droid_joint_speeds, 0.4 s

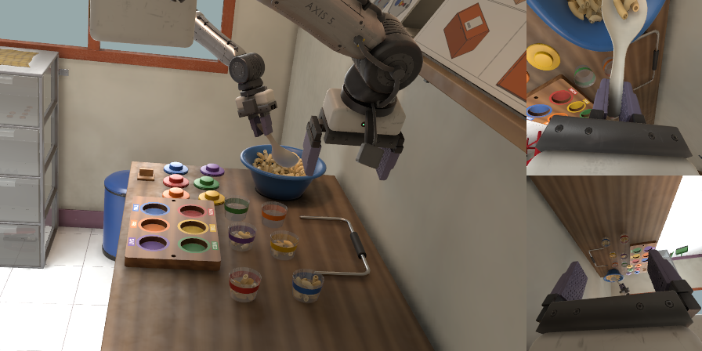R joints 46 113 -70 123 113 -60 -84, 255 -506 472, 2 31 -95, -100 7 0, 94. L joints 13 66 -55 116 43 -45 104, 366 312 224, 31 -27 -91, 72 -55 41, 18. Torso joints 630. Base. Camera -78 -1245 775, 26 88 -39, 96 -23 13

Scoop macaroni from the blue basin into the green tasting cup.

[0.00, 0.00, 0.00, 0.00, 0.00, 0.00, 0.01, 0.00, 0.04, -0.38, -0.22, 0.35, -1.16, -1.18, 0.26, 1.00, -0.001, 0.000, 0.000, 0.000]
